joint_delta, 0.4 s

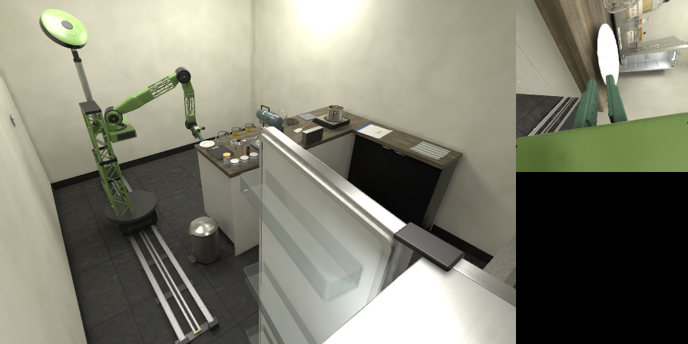R joints 13 62 122 -104 71 94, 688 -371 22, -1 -94 -35, 0 -35 94, 15. Torso joints 816. Base. Camera -352 -2669 1206, 50 69 -53, 81 -59 0

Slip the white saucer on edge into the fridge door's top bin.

R526504484476498487500 B500500500
